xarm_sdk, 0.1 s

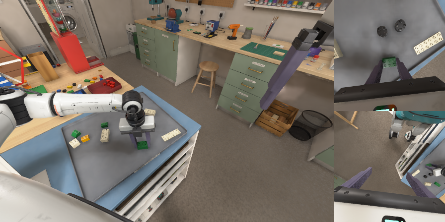R 410 -163 1188, 0 0 -100, 0 100 0, 128. L 414 245 824, 0 0 -100, 44 -90 0, 46. Base. Head 20 45. Camera 146 28 1368, 66 24 -71, 34 -94 0
right.set_servo_cartesian([410.3, -162.7, 1187.9, 180.0, 0.0, 180.0])
right.set_gripper_position(850)
left.set_servo_cartesian([414.4, 244.9, 824.1, 180.0, -0.1, 26.4])
left.set_gripper_position(308)
base.move(0.0, 0.0, 0.0)
head.move(19.9, 45.1)

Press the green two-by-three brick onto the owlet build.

left.set_servo_cartesian([414.1, 245.9, 838.1, 179.9, -0.1, 26.4])
left.set_gripper_position(242)
head.move(19.8, 45.0)
